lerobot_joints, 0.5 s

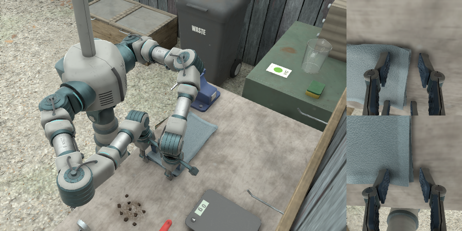R joints 99 39 -99 139 -98 78 -72, 324 -87 20, 9 12 -99, -13 -98 -13, 45. L joints 111 -10 -115 75 -65 78 69, 449 -108 19, -5 15 -99, -13 -98 -14, 42. Torso joints 308. Base. Camera 782 -669 1001, -36 60 -72, 86 51 0
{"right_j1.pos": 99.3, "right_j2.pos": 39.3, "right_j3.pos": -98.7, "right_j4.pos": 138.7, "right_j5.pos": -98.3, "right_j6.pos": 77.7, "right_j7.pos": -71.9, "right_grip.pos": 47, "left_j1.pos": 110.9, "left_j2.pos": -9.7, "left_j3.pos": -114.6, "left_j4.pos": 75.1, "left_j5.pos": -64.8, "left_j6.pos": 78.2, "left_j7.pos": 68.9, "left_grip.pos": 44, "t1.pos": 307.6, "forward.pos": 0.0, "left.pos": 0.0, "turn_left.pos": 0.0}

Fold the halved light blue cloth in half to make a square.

{"right_j1.pos": 99.3, "right_j2.pos": 37.9, "right_j3.pos": -99.4, "right_j4.pos": 137.8, "right_j5.pos": -98.6, "right_j6.pos": 76.9, "right_j7.pos": -71.5, "right_grip.pos": 17, "left_j1.pos": 110.9, "left_j2.pos": -8.6, "left_j3.pos": -115.1, "left_j4.pos": 76.4, "left_j5.pos": -65.3, "left_j6.pos": 77.6, "left_j7.pos": 69.1, "left_grip.pos": 13, "t1.pos": 308.8, "forward.pos": 0.1, "left.pos": 0.2, "turn_left.pos": 0.0}
